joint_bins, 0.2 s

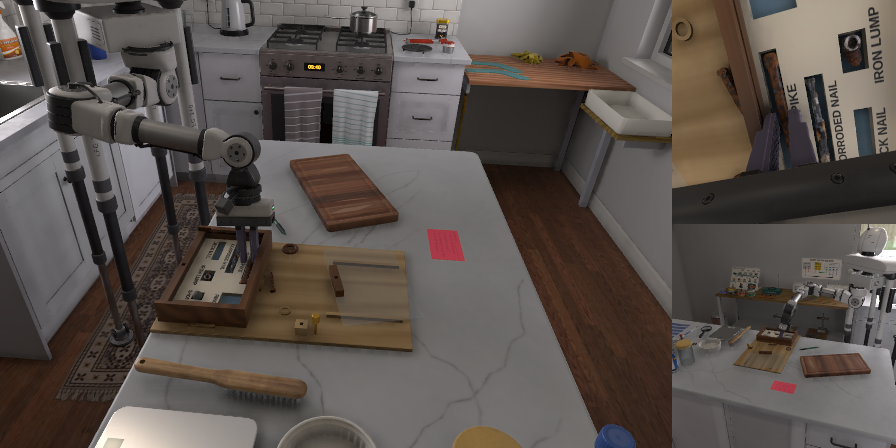R joints 57 99 -97 96 -97 79 89, 815 -116 961, 22 -15 -96, -74 -67 -6, 11. Torso joints 686. Base. Camera 1512 -570 1570, -59 60 -54, 70 71 3

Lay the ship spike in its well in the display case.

128 132 132 128 133 132 126 26 128 128 128 128
